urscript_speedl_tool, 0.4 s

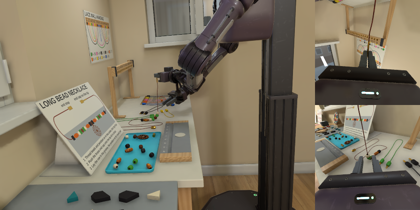R 21 335 1365, -74 26 -62, -64 1 77, 25. L -16 164 1318, -64 1 77, -77 0 -64, 3. Base. Camera 417, -2 24 97, 100 8 0

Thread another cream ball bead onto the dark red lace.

speedl(in_tool([0.093, -0.008, -0.020, 0.00, 0.21, 0.01]), a=5) # right
rq_move(198) # right
speedl(in_tool([0.000, 0.000, 0.000, 0.00, 0.00, 0.00]), a=5) # left
rq_move(254) # left
set_base([0.000, 0.000, 0.000])
